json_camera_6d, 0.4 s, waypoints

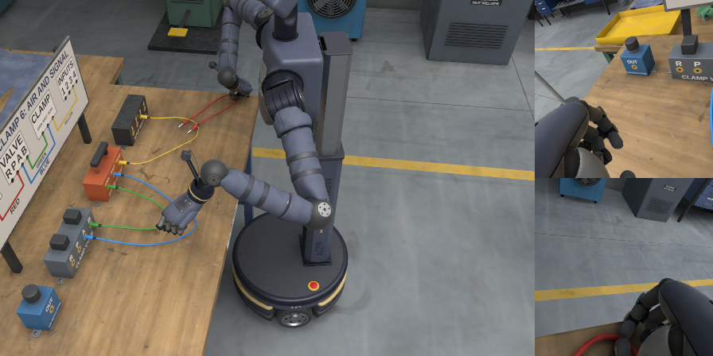R -128 -345 2250, -17 56 81, 70 -51 50, 0, tips 18 36 106, 19 52 108, 7 45 63, -10 43 55, -22 42 50. L -258 131 1477, -16 55 82, 77 -45 45, 14, tips 17 -26 106, 17 -68 108, 6 -44 74, -10 -40 66, -22 -39 59. Base. Camera 1366, 0 -70 -72
{"right": {"position": [-0.128, -0.345, 2.250], "rotation": [-0.692, -0.656, 0.301, 0.701, -0.510, 0.498], "gripper": 0.000, "thumb": [0.018, 0.036, 0.106], "index": [0.019, 0.052, 0.108], "middle": [0.007, 0.045, 0.063], "ring": [-0.010, 0.043, 0.055], "little": [-0.022, 0.042, 0.050]}, "left": {"position": [-0.258, 0.131, 1.477], "rotation": [-0.617, -0.704, 0.351, 0.771, -0.452, 0.449], "gripper": 0.014, "thumb": [0.017, -0.026, 0.106], "index": [0.017, -0.068, 0.108], "middle": [0.006, -0.044, 0.074], "ring": [-0.010, -0.040, 0.066], "little": [-0.022, -0.039, 0.059]}, "base": [0.000, 0.000, 0.000]}

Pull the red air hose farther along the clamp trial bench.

{"right": {"position": [-0.104, -0.343, 2.250], "rotation": [-0.650, -0.685, 0.329, 0.743, -0.479, 0.468], "gripper": 0.001, "thumb": [0.020, 0.055, 0.094], "index": [0.023, 0.035, 0.095], "middle": [0.007, 0.045, 0.063], "ring": [-0.010, 0.043, 0.056], "little": [-0.021, 0.041, 0.051]}, "left": {"position": [-0.258, 0.131, 1.477], "rotation": [-0.617, -0.704, 0.351, 0.771, -0.451, 0.449], "gripper": 0.015, "thumb": [0.017, -0.026, 0.106], "index": [0.017, -0.068, 0.108], "middle": [0.006, -0.044, 0.074], "ring": [-0.010, -0.040, 0.066], "little": [-0.022, -0.039, 0.059]}, "base": [0.000, 0.000, 0.000]}
